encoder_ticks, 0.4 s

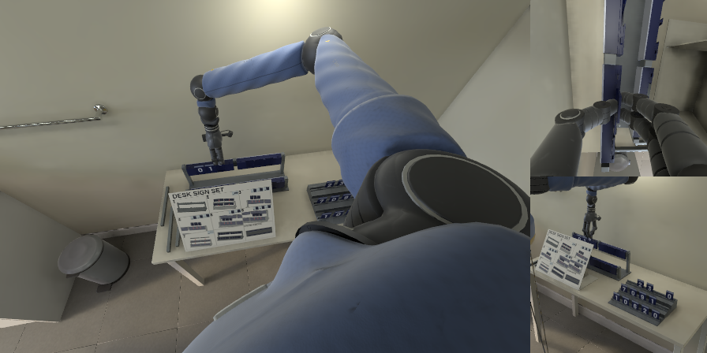R joints 86 45 -106 89 -71 1 -15, 785 -334 205, -6 6 -100, -86 51 8, 0, tips 0 -11 175, 15 9 178, -15 9 178. Torso joints 888. Base. Head -41 52. Camera 115 -57 957, 46 -40 -79, -65 -76 0
3022,2560,839,3064,1244,2064,1876,0,0,-11,175,15,9,178,-15,9,178,888,0,0,2048,1583,2638

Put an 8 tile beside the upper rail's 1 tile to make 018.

3019,2555,823,3059,1262,2063,1875,4,0,-15,176,15,13,178,-15,12,178,887,0,0,2048,1585,2638
